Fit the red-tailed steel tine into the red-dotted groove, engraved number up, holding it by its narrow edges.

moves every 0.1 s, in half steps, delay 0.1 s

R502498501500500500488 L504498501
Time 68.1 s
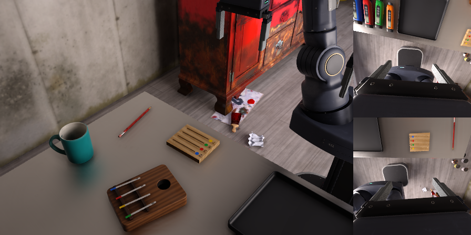C540 R536602444500600500421500561110e592555497 L595609384500600500421500561110e673555396

R491504490499502502500
R472514471497504503477
R453524452494508504500 L502500501
R438534436493510508470
R430538429492512510500
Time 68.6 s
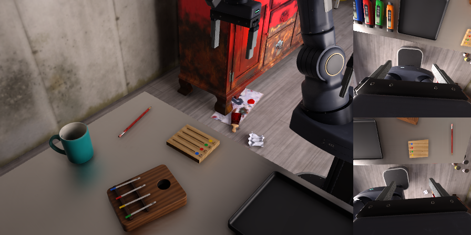C540 R528606436498600498424500564083e585556495 L596609384500600500421500561110e673555396

R428538428492512510488
R426540426490512509500
R428540428490512509488
R428540428492512510500
R428542428492512510488
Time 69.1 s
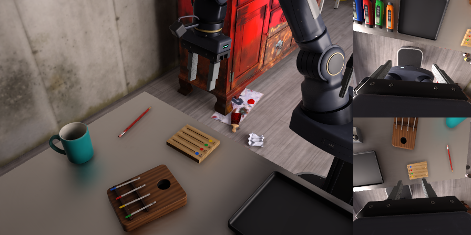C540 R507617417489599492431499573052e566562483 L596609384500600500421500561110e673555396

R428546428492512510500
R429546431490512509489
R429548431490512509500
R431550431492512512488e451552441
R431554431492512512500
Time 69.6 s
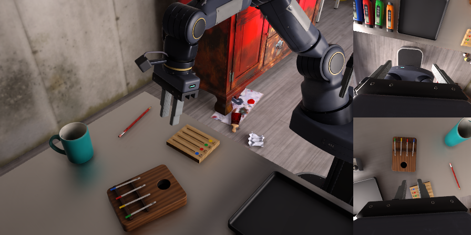C540 R487630398481597487440499580022e551573468 L596609384500600500421500561110e673555396

R434554435492512510500
R433560436492510510500
R437566438492510510500
R444574447494508506500
R454584454
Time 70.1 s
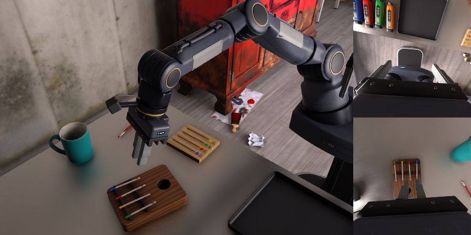C540 R469647382472594483448500585017e540590451 L596609384500600500421500561110e673555396

R468576470
R486548485
R497524497
R502510501
R502502501499500502500
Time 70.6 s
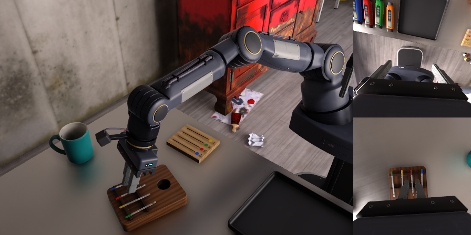C540 R463662376471594483449500586017e536604442 L596609384500600500421500561110e673555396

hold
hold
hold
R504498501
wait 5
R506496502
hold
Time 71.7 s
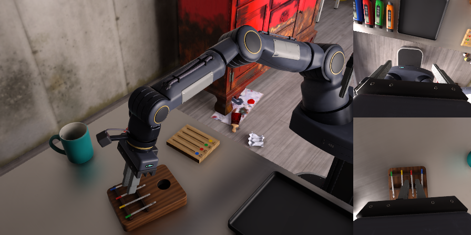C540 R463662376471594482449500586017e536603442 L596609384500600500421500561110e673555396

hold
R502496501
hold
R504498501
R502506501
R500512500
R501516498
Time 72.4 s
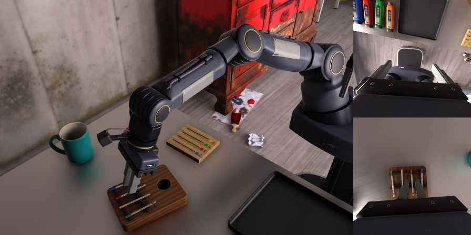C540 R463663376471594482449500586017e536603442 L596609384500600500421500561110e673555396

R503512499
R502506501
hold
R504500501
hold
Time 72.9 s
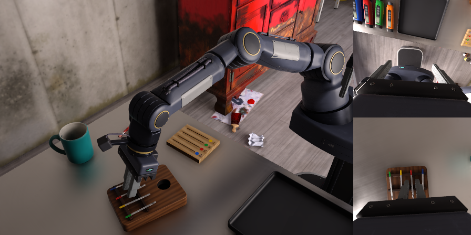C540 R463666376471594482449500586017e536604442 L596609384500600500421500561110e673555396

hold
hold
R502498501
R502498501500500500483
hold
hold
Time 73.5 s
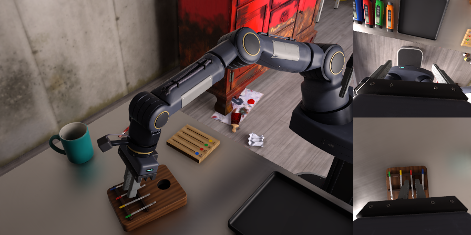C540 R463666376471594482449500586017e536604442 L596609384500600500421500561110e673555396

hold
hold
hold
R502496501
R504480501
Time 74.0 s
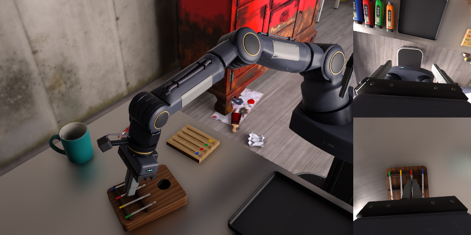C540 R463666376471594482449500586003e536604442 L596609384500600500421500561110e673555396

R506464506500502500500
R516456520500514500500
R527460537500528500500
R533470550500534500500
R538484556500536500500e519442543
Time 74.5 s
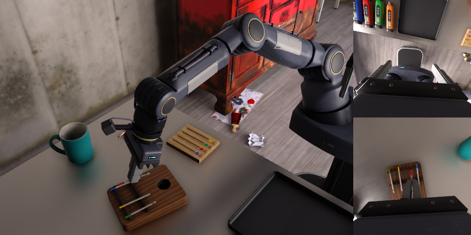C540 R467657381468594486461500592004e538597446 L596609384500600500421500561110e673555396

R540494556500536500500e518450538
R540496556500538500500e522454533
R542498557501538498500
R542500555501536498500
R542502557502536501500
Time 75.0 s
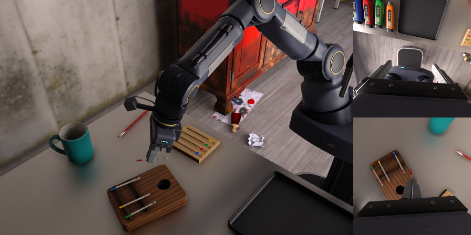C540 R477657396466594498494500600003e544582456 L596609384500600500421500561110e673555396

R540504556502536501500
R540506554501536498500
R542508557501536498500
R540510554500536500500
R540514556500538500500
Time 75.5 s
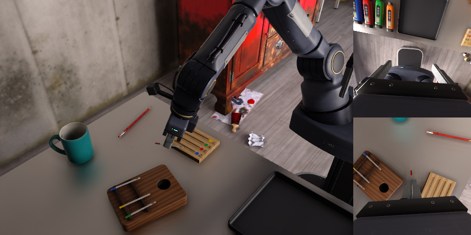C540 R488659411467594509527500596003e551573461 L596609384500600500421500561110e673555396

R540516554500536500500
R539520552500536500500
R536528549500536500500
R532534543501534498500
R522530527501524498500e494506500
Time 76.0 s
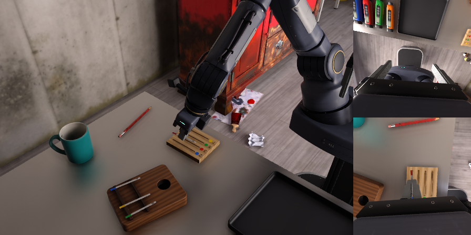C540 R497665424472594520558500582003e556569465 L596609384500600500421500561110e673555396

R512524513500512500500e490508499
R505514504500504500500
R504504501
hold
R502498501
hold
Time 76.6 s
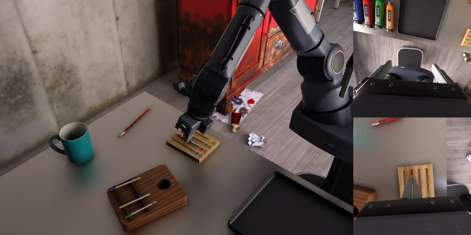C540 R500670427474594522565500576003e555570465 L596609384500600500421500561110e673555396

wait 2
R502502501
R504504501
R504504501
hold
R502500501
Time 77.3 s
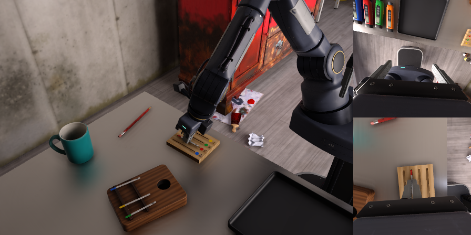C540 R500671427474594522565500576003e555570464 L596609384500600500421500561110e673555396

hold
hold
hold
R502498501500500500510
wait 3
R503486499499500502527
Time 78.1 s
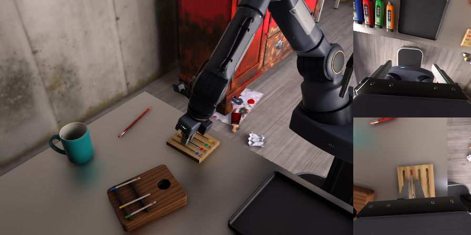C540 R499671427474594522565500576013e555570464 L596609384500600500421500561110e673555396

R503468499
R504442501
R504414501
R502406501
R502418501
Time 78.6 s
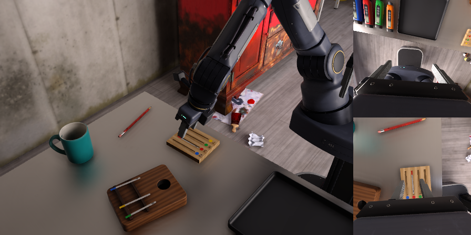C540 R500660427474594522565501576040e559566468 L596609384500600500421500561110e673555396

R502436501
R504458501
R502478501
R502490501
hold
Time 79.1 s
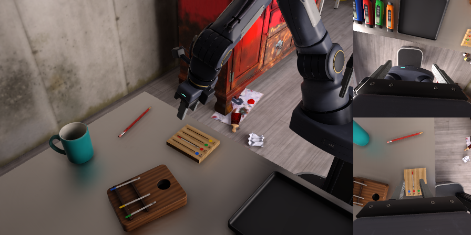C540 R500645427474594522565501576040e563564471 L596609384500600500421500561110e673555396

hold
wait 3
R502500501
hold
hold
R502498501
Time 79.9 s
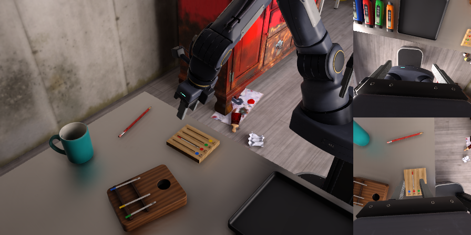C540 R500645427474594522565500576040e563564471 L596609384500600500421500561110e673555396

hold
hold
hold
hold
hold
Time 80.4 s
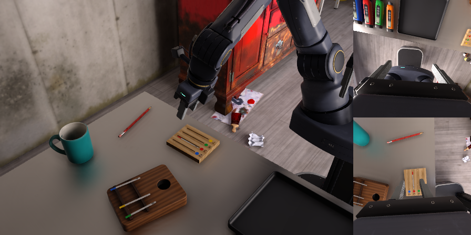C540 R500645427474594522565500576040e563564471 L596609384500600500421500561110e673555396

hold
hold
hold
hold
hold
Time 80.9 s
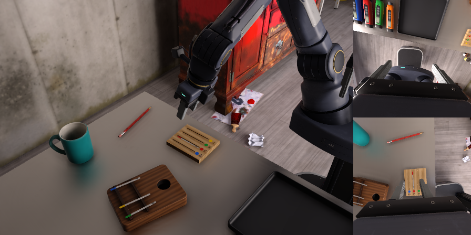C540 R500645427474594522565500576040e563564471 L596609384500600500421500561110e673555396

done
